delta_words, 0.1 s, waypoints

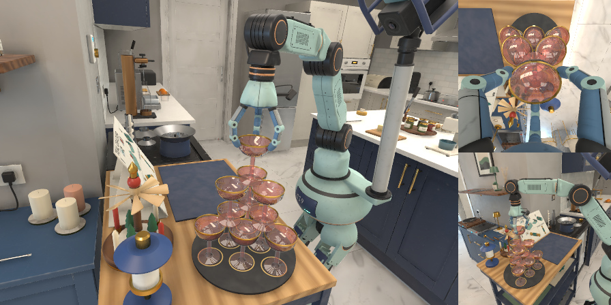R 78 227 639, 0 100 -1, -15 -1 -99, 78, tips 0 -46 146, 40 24 147, -41 25 146. Base. Camera 585, 2 38 92, 100 -6 0

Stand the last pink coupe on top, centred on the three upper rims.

R right 0 cw 1 close 14t500501500i498500500m501500500 B500500500
